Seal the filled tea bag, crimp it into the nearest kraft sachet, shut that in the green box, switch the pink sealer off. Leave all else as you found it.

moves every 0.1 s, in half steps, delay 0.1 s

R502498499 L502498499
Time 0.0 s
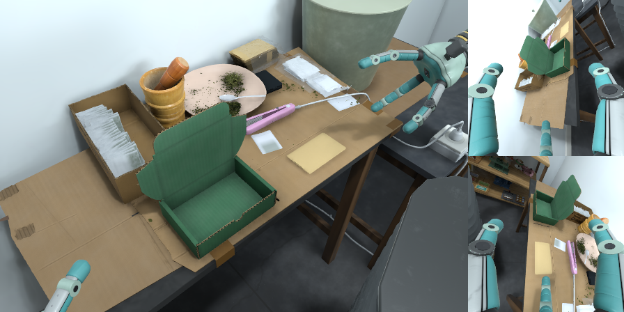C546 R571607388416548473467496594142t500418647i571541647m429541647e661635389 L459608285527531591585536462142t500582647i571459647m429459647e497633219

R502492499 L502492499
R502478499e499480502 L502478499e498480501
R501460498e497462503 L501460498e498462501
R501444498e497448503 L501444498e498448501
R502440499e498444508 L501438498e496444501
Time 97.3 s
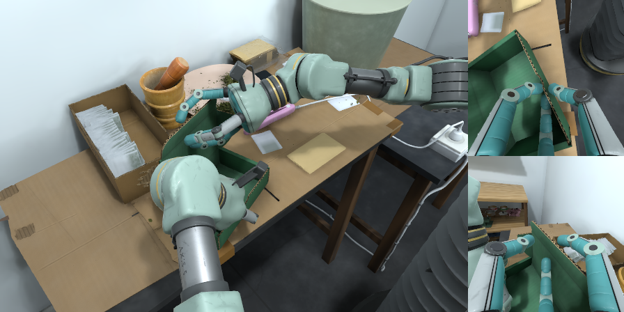C546 R479609368409527467478536590044t500470647i526515647m474515646e602603391 L500646351529586542584498446011t500513647i512493647m489493647e506602260

hold
hold
hold
hold
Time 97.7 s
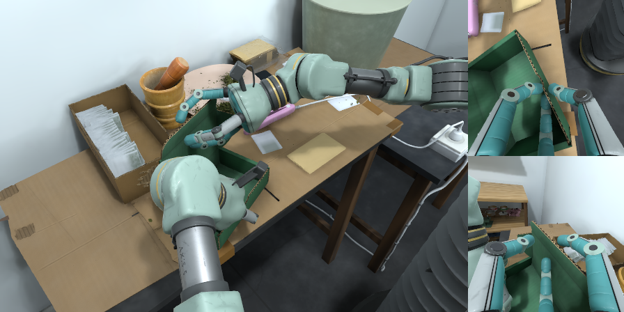C546 R479609368409527467478536590044t500470647i526515647m474515646e602603391 L500646351529586542584498446011t500513647i512493647m489493647e506602260

hold
hold
hold
hold
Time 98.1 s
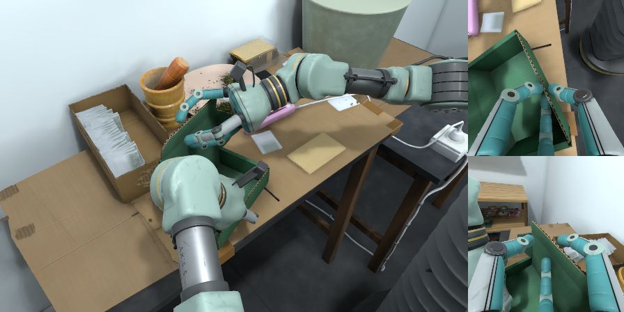C546 R479609368409527467478536590044t500470647i526515647m474515646e602603391 L500646351529586542584498446011t500513647i512493647m489493647e506602260

R504498499506498502500
R506498500513496504500
R508500502524492509500
R508502502532490512500
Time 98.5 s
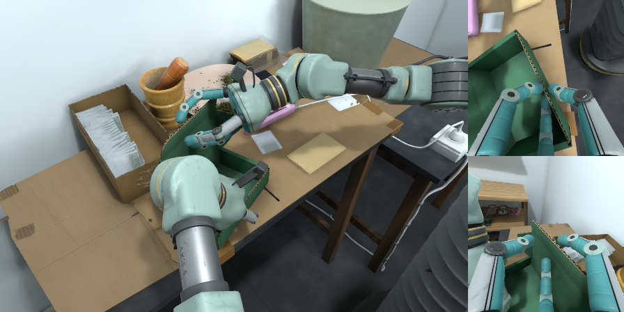C546 R479609368410527467477533591044t500470647i526515647m474515646e602603391 L500646351529586542584498446011t500513647i512493647m489493647e506602260

R510504503538490513500
R510504503538490513500
R510502503537490515500
R510502501537488515500
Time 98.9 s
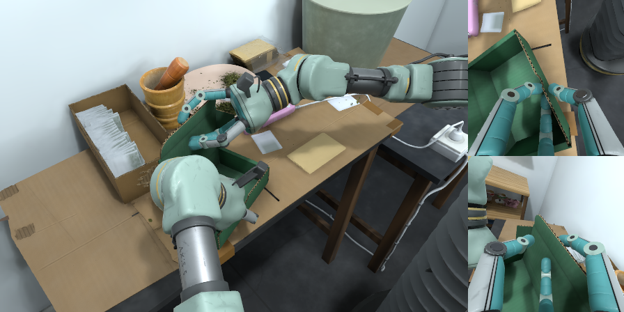C546 R480611368410527467469511595044t500470647i526515647m474515646e603603393 L500646351529586542584498446011t500513647i512493647m489493647e506602260

R512504501540488514500
R512504501540488514500
R514504502538488513500i499498500
R514506502538488513500i499497499m499504501
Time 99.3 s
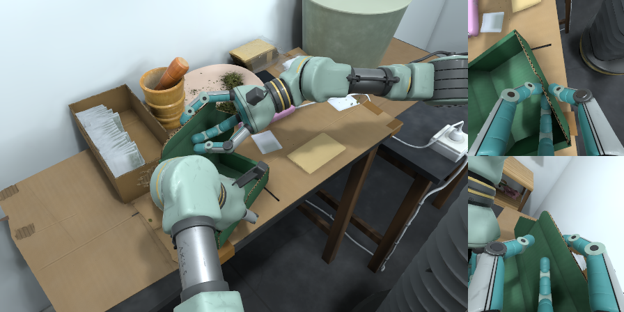C546 R481612369410527467462485591044t500470647i527517647m475512646e605602395 L500646351529586542584498446011t500513647i512493647m488493647e506602260

R514506502538490513500i498495499m499506502
R515508500539490516500 Li499500500
R515512500537488515500i496493498m498508502
R515516498534490512500i495492498m496510502
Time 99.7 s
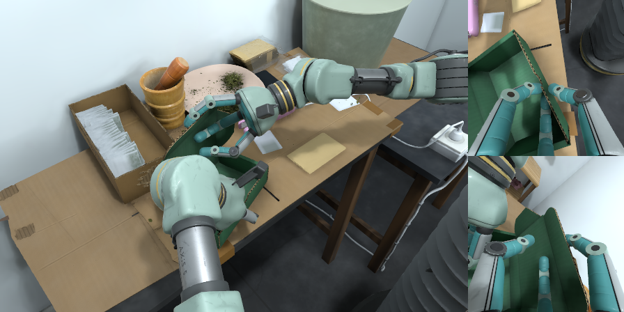C546 R483613369410527467459461582044t500470647i529519648m476509646e606603396 L500646351529586542584498446012t500513647i512493647m489493647e506602260

R516522496515496505500i494491498m495511502
R515526490497502497500i493489497m494513502 Li499502499
R513526491485504494500i491487497m493513502 Li499503499
R509522492483504493500i490486496m491512502 Lm499502499
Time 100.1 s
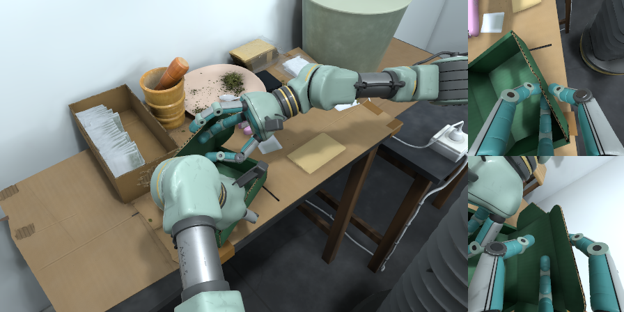C546 R485616369409527468458451576045t500470647i531521648m479511645e608605397 L500646351529586542584498446012t500513647i512491647m489492647e506602260

R506514495489502495500i488486496m490512503
Ri486486495m489512503 Li498504498m499503499
R503508497499500498500i484486495
Ri483486494m489512504
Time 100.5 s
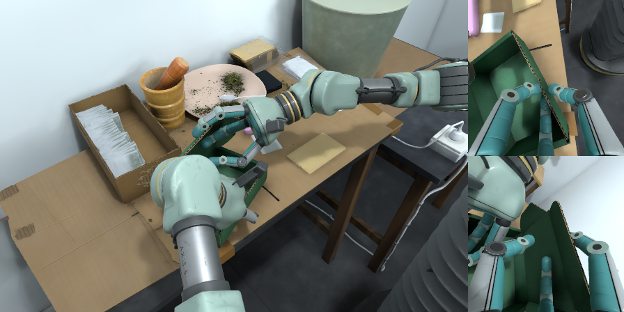C546 R486618368409527467459458581047t500470647i533518648m478514645e609607396 L500646351529586542584498446012t500513647i512492647m488492646e506602260

Ri483485494m488512504
Ri482485493m487512504 Lm500503500
Ri481484493m487513504 Li498504499
Ri480484492
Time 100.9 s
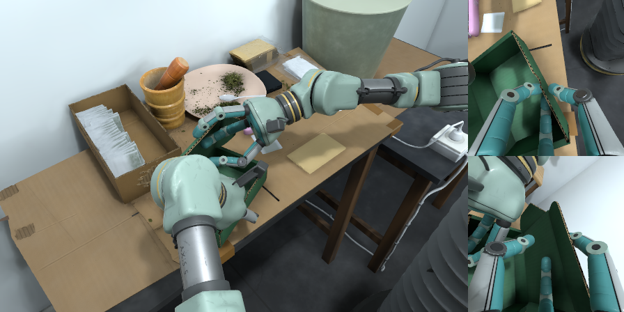C546 R486618368409526467459458581046t500470647i531518648m476514646e609607396 L500646351529586543584498446012t500513647i512492647m488493646e506602260

Ri480484491m487514503 Li498505499
Ri480484491
Ri479484491 Li498505498
Ri479484491m487515504
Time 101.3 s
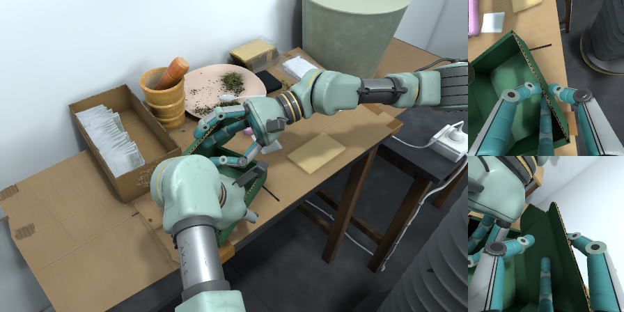C546 R486617367409526467459458581046t500470647i530516647m475513646e609607396 L500646351529586543584498446012t500513647i512493647m488493647e506602260

Ri479484490m487515503
Ri479484490
Ri479485490m488515503
Rm488515503 Lm500503500
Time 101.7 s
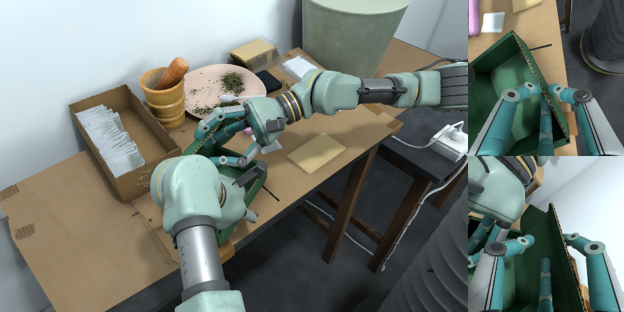C546 R486617367409526467459458581045t500470647i527515647m474514646e609607396 L500646351529586543584498446011t500513647i512493647m488493647e506602260

hold
Ri480487491m489515503
Lm500503499
hold
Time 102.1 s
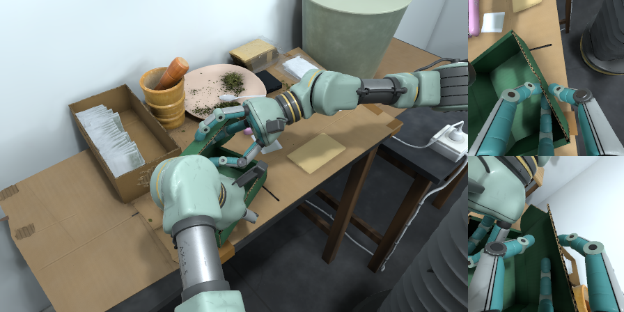C546 R486617367409527467459458581044t500470647i525513646m473515647e609607396 L500646351529586543584498446011t500513647i512493647m488493647e506602260

Ri482489491
Ri483489492 Li498505497
Ri483490492m490514502
hold
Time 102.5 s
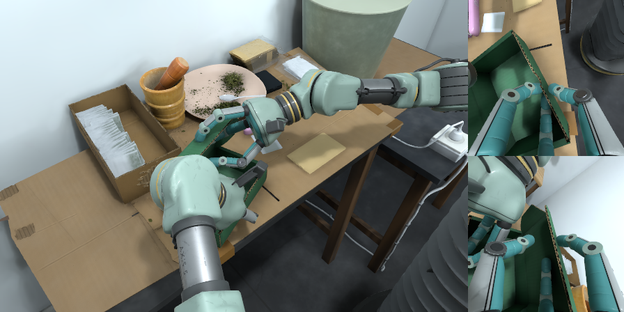C546 R486617367409527467459458581043t500470647i524513646m473516647e609607396 L499646351529586543584498446011t500513647i512493647m489493647e506602260

Ri484490493m490513502 Lm499503499
hold
Ri485491493
Rm491512501
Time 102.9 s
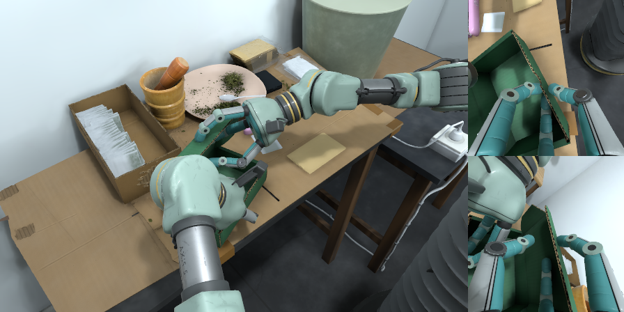C546 R486618367409527467458458581043t500470647i524513646m473516647e609607396 L499646351529586543584498446011t500513647i512493646m489494646e506602260

Ri486491493 Li497505499
Rm491511502 Lm499502500
Ri486491494m491511502
Ri487492494m492510502 Li497504498
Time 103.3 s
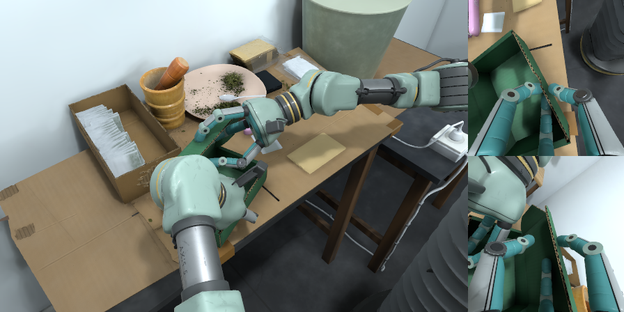C546 R486618367409527467458458581044t500470647i524514646m473517647e609607396 L499646351529586543584498446011t500513647i512494647m488494646e506602260

hold
Ri487492495
Ri487492495m492509502 Li498504498m500502500
Ri488492495
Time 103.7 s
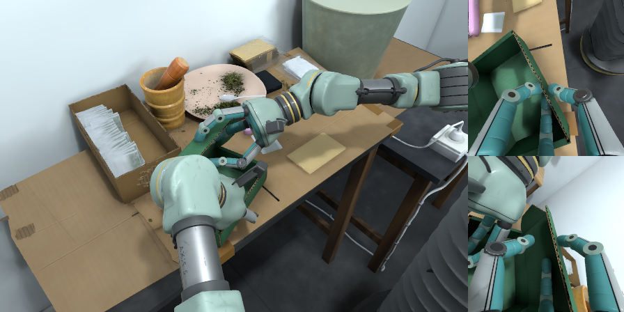C546 R486618367409527467458458581044t500470647i525514646m473517647e609607396 L500646351529586543584498446011t500513647i511493647m488493646e506602260

Ri488493495m493509502
Rm493508502
hold
hold
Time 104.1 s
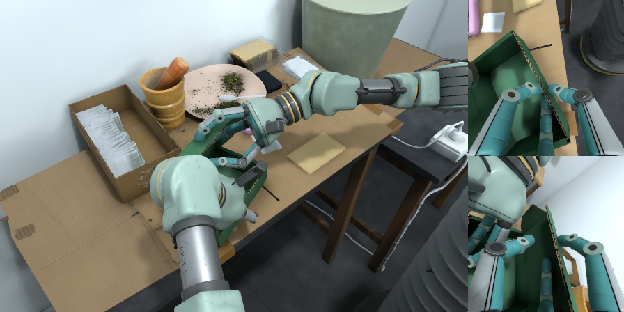C546 R486618367409527467458458581045t500470647i525514646m473517647e609607396 L500646351529586543584498446011t500513647i511493647m488493647e506602260

Rm494507502
Ri488493496
hold
Rm495506501
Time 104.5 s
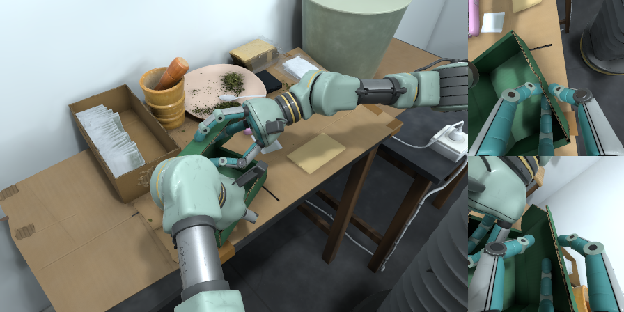C546 R486618367409527467458458581045t500470647i525514646m473517647e609607396 L500646351529586543584498446011t500513647i511493647m488493647e506602260

Ri488494496
hold
Rm496505501
Lm501502500
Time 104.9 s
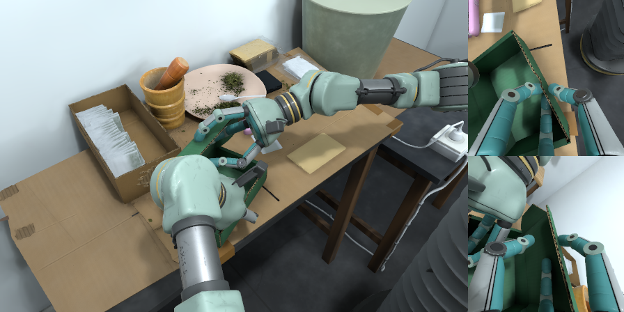C546 R486618367409527467458458581045t500470647i526514646m473517647e609607396 L500646351529586543584498446011t500513647i511493647m488493647e506602260

hold
Rm497504501
Ri489494496
hold
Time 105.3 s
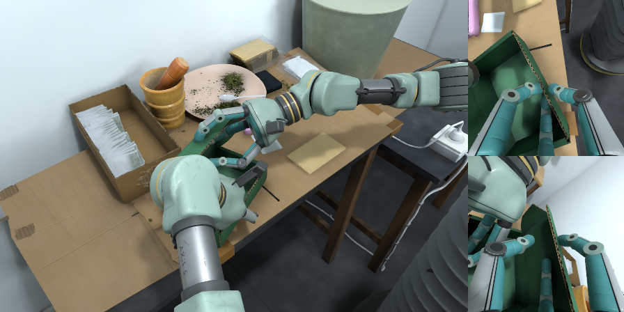C546 R486618367409526467458458581045t500470647i526514646m473517647e609607396 L499646351529586543584498446011t500513647i511493647m488493647e506602260

Rm498503501
Ri488495496 Li499504499m500502499
hold
hold
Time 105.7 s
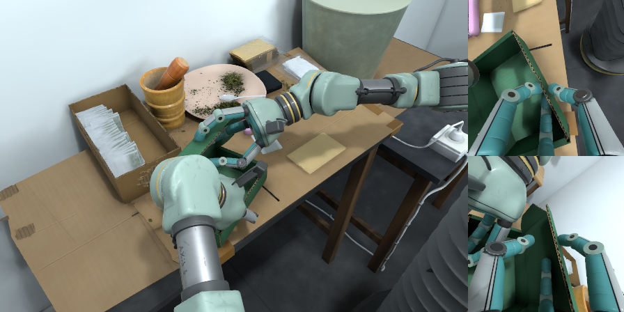C546 R486618367409527467458458581045t500470647i526514646m473516647e609607396 L499646351529586543584498446011t500513647i511493647m489494647e506602260

Rm498503500 Li498503498
Ri488496496m498502500 Lm500501499
hold
hold
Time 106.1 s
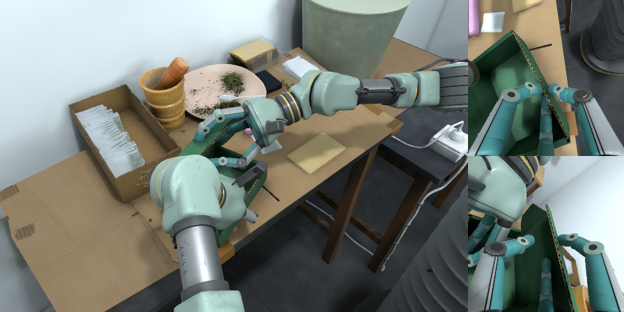C546 R486618367409526467458458581045t500470647i526514646m473516647e609607396 L499646351529586543584498446011t500513647i512493646m488493647e506602260

Rm499502500
hold
Ri488497496 Lm500502500
Rm499501501
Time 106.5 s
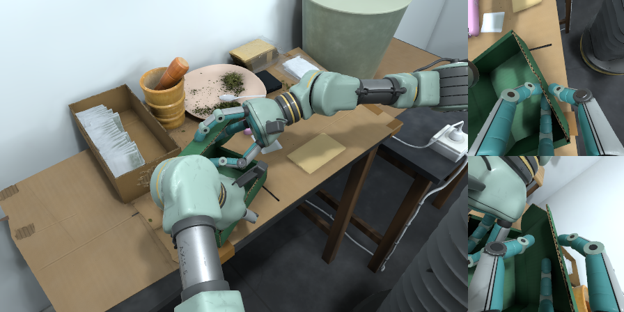C546 R486618367409526467458458580045t500470647i526514646m473516646e609607396 L500646351529586543584498446011t500513647i512493646m488493646e506602260

Rm500501501 Li499504499
hold
hold
hold
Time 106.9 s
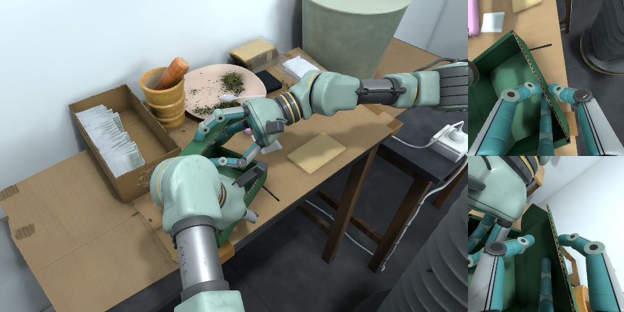C546 R486618367409526467458458580045t500470647i527514646m473516647e609607396 L500646351529586543584498446011t500513647i512493646m488493646e506602260

Rm500501500
Ri487497497
hold
hold
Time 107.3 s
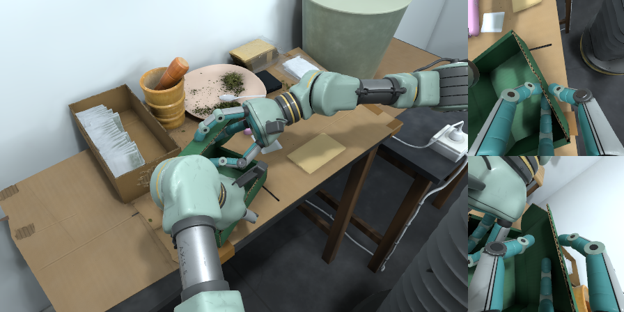C546 R486618367409527467458458580045t500470647i527515646m474516647e609607396 L500646351529586543584498446011t500513647i512493646m488493646e506602260

Rm501500500
hold
hold
hold
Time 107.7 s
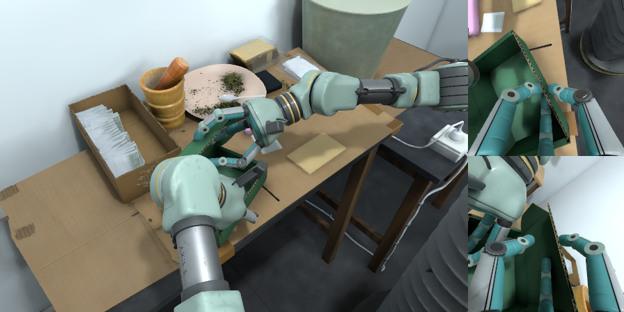C546 R486618367409527467458458580045t500470647i527516647m474515647e609607396 L500646351529586543584498446011t500513647i512493646m488493646e506602260

Lm500502500
Rm500501500
Ri486495496 Li498503499
hold
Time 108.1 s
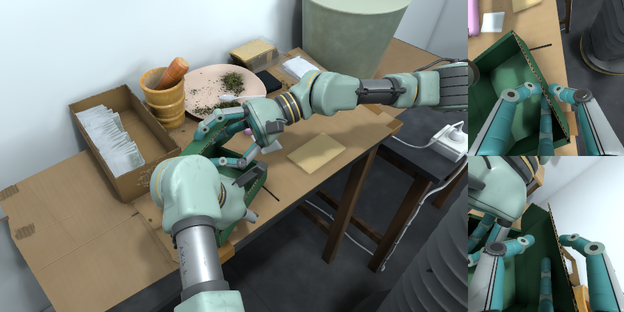C546 R486618367409527467458458580045t500470647i527516647m474515647e609607396 L500646351529586543584498446011t500513647i512493646m488493647e506602260

hold
hold
hold
Ri486494495
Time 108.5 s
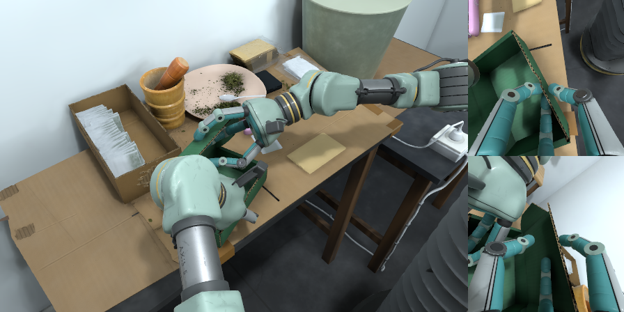C546 R486618367409527467458458580044t500470647i526516647m474514647e609607396 L500646351529586543584498446011t500513647i512493647m488493647e506602260

Rm499502500
hold
hold
hold
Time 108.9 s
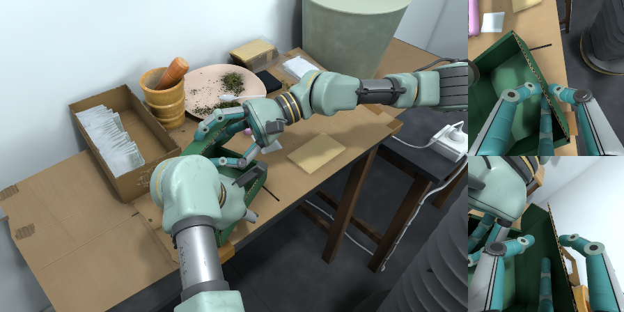C546 R486618367409527467458458580044t500470647i526516646m474514646e609607396 L500646351529586543584498446011t500513647i512493647m488493647e506602260

hold
hold
Ri487494496
Rm500503501
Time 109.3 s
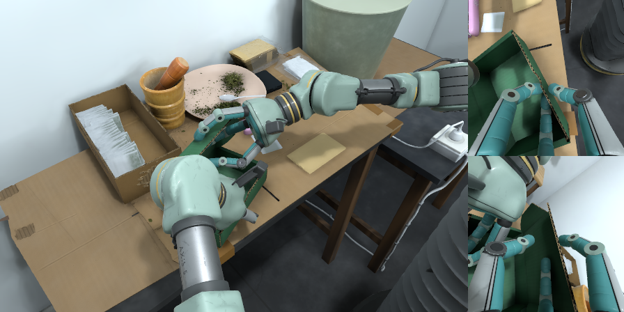C546 R486618367409527467458458580044t500470647i526516646m474514646e609607396 L500646351529586543584498446011t500513647i512493647m488493647e506602260

Li498504499
hold
Ri486493496
Lm500502499
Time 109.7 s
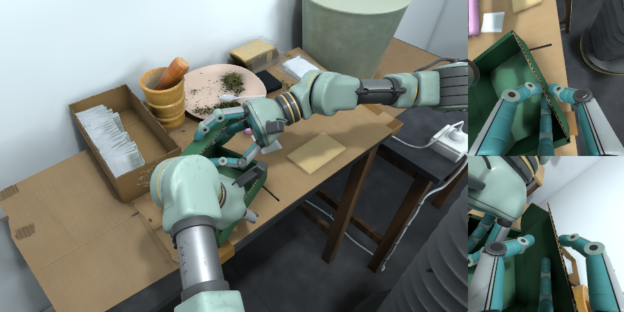C546 R486618367409527467458458581044t500470647i526515647m474514646e609607396 L500646351529586543584498446011t500513647i512493647m488493647e506602260

hold
Rm499504501
hold
Li499503498
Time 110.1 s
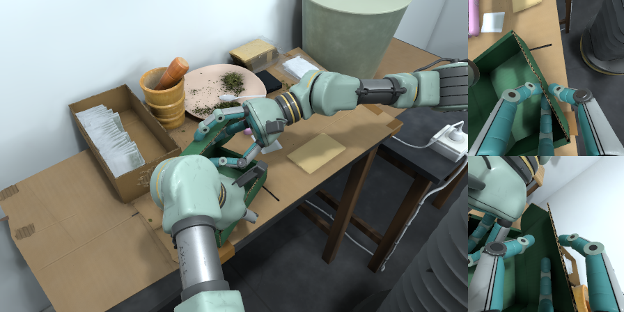C546 R486618367409527467458458581044t500470647i526515647m474514647e609607396 L500646351529586543584498446011t500513647i511493647m488493646e506602260

hold
hold
Ri486493495
Rm499505501
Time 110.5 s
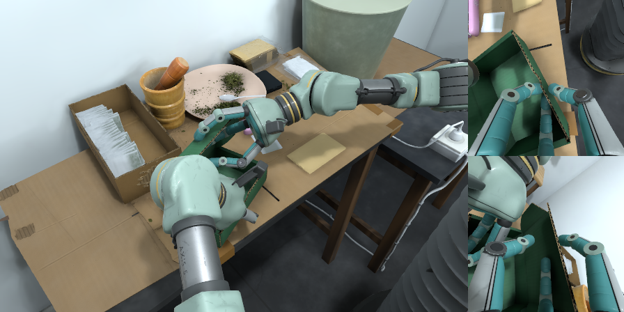C546 R486618367409527467458458581044t500470647i526515647m474514647e609607396 L500646351529586543584498446011t500513647i512493646m488493646e506602260

hold
hold
Lm500502500
hold
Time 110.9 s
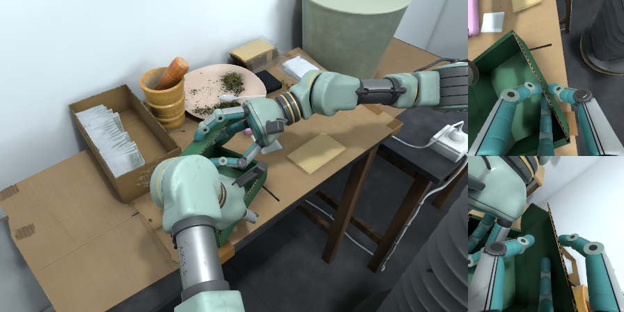C546 R486618367409527467458458581044t500470647i526515647m474514647e609607396 L500646351529586543584498446011t500513647i512493646m488493646e506602260

hold
hold
Rm499506501
hold
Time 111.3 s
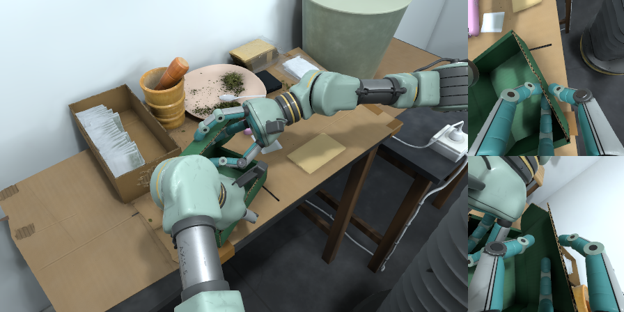C546 R486618367409527467458458581044t500470647i526515647m474514647e609607396 L500646351529586543584498446011t500513647i512493646m488493647e506602260

hold
hold
Ri487493495
Ri487493494
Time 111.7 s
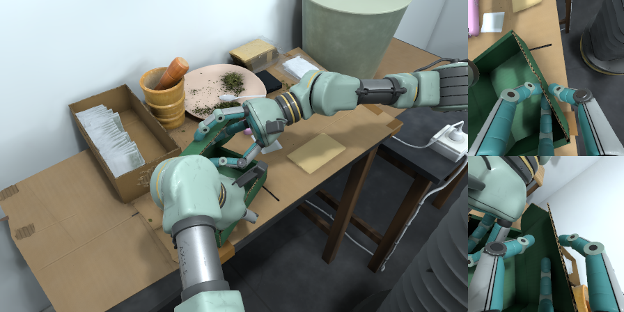C546 R486618367409527467458458581044t500470647i526515647m474514647e609607396 L500646351529586543584498446011t500513647i512493646m488493647e506602260

Li498504500
hold
Ri486492495m499506501
hold
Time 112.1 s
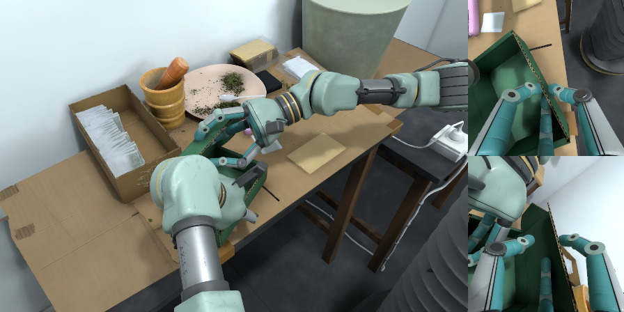C546 R486618367409527467458458581044t500470647i526515646m474515647e609607396 L500646351529586543584498446011t500513647i512493647m488493647e506602260

Li499504498
Rm498507501
Lm501502500
hold
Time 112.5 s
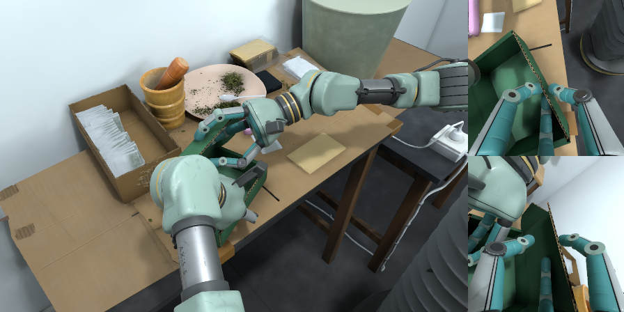C546 R486618367409527467458458581044t500470647i527515646m474514647e609607396 L499646351529586543584498446011t500513647i511493647m488493647e506602260

Li499503498
hold
Lm500501499
Ri485492495
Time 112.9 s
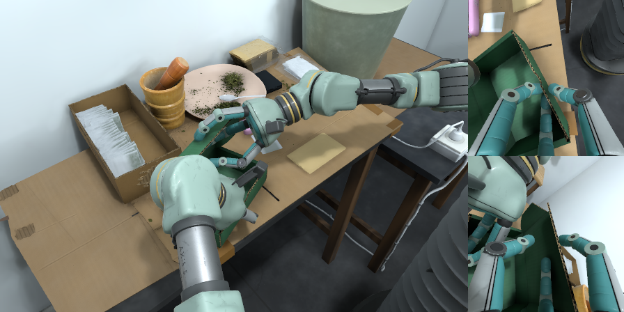C546 R486618367409527467458458581044t500470647i526515646m474515646e609607396 L499646351529586543584498446011t500513647i512493646m489493647e506602260

hold
hold
hold
Ri485491495
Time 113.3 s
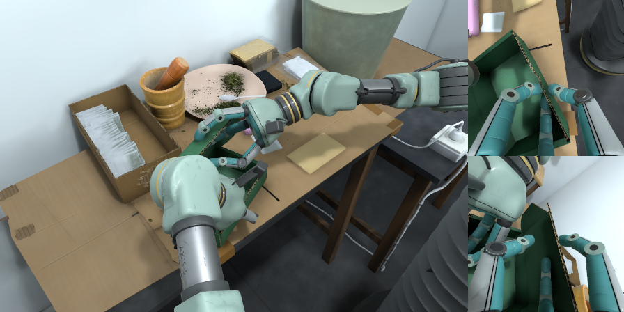C546 R486618367409527467458458581044t500470647i526515646m474515646e609607396 L500646351529586542584498446011t500513647i512493646m489493647e506602260

Rm498508501
hold
hold
hold
